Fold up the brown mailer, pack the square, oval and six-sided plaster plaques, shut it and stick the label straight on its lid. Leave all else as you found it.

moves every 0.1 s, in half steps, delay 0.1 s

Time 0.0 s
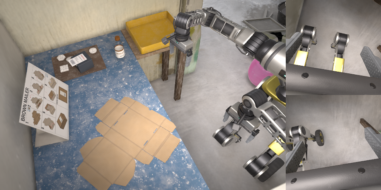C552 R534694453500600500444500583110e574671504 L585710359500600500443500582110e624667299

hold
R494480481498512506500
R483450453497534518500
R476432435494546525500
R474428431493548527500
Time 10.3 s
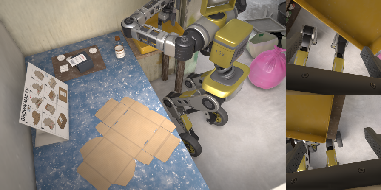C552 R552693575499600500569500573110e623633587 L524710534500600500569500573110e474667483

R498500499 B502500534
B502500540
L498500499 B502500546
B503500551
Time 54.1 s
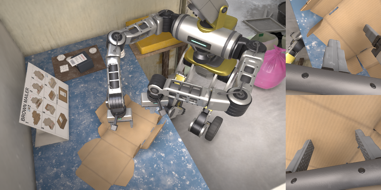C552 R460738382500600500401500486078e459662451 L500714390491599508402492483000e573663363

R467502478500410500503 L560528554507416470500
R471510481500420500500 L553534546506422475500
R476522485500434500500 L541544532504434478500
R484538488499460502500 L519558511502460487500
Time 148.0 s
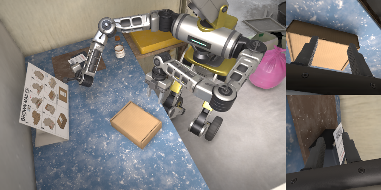C552 R386724474446534577478406525032e445667486 L501716407482596477578500438055e562665369

hold
hold
R493502512514508511500
R485506527526514522496
R485508531524512525500
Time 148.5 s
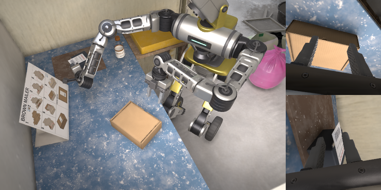C552 R384725477448522583486402517028e446671481 L501716407482596477578500438055e562665369

R485504531515508523496e507538488
R486502529507504520500e502530501
R487502525504500518500
R491500516
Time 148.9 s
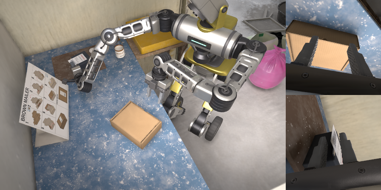C552 R382725483449508586501401510024e447677480 L501716407482596477578500438055e562665369

R496502505500500503476
hold
hold
hold
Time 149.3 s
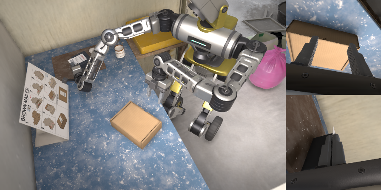C552 R381725484449506586504401509000e447678480 L501715407482596477578500438055e562665369

hold
hold
R498494499488500513500
R497484498480500527500
R495474496480500530500
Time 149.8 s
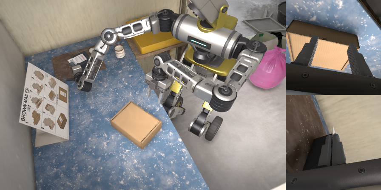C552 R381724484449507585511402514000e447678481 L501716407482596477578500438055e562665369

R494470495484502525500
R490462493487502521500
R487454491491500516500
R487444491497500510500
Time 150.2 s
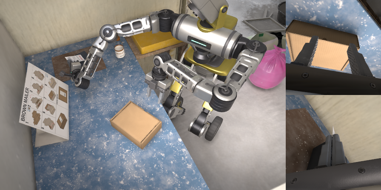C552 R378715482448507585529408526000e446673483 L501716407482596477578500438055e562665369

R490442493502502507500
R495462496
R498488499502502501500
hold
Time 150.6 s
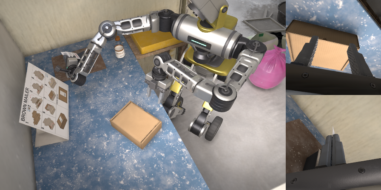C552 R377707481449505586533409525000e445670483 L501716407482596477578500438055e562665369

hold
R491482486506478505500
R484466468513458509500
R486464452514448511500e494484552
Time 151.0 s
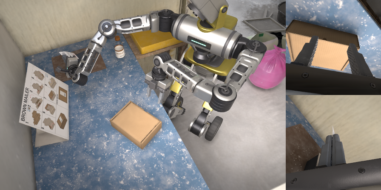C552 R376704479439500580532409525000e445669485 L500716407482596477578500438055e562665369

R491468438512442511500e495500561
R496470425508438513500e497506558
R504472411506434512500e502506548 Le501502498
R514476396506432512500e502504541 Le498500499
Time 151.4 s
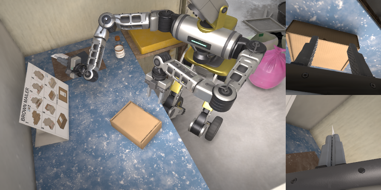C552 R375697462409488539527409533000e444667499 L501716407482596477578500438055e562666369

R526478387503428512500e502502534
R541484376501426508500e503504530 Le501494498
R556490370501424506500e502502524
R572492369499422504500e503494517
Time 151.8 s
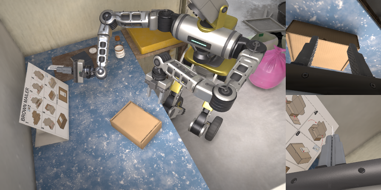C552 R383693435403481486511410543000e445668505 L501716407482596477578500438055e562665369

R586498370499420502500
R601504373501420498500
R613510380502418497500
R623514390505418496500
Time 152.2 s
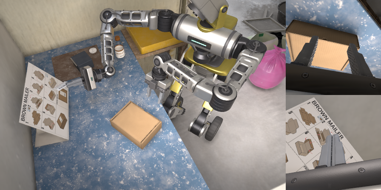C552 R402693411423481439489410543000e445668507 L501716407482596477578500438055e562665369

R630518404506420495500 L499500494502500501490
R635520421508420496500 L496498465506502502500
R638522438510422497500e498498489 L493496435512504504486
R634524457511424498500e499490482 L489496420516504505500
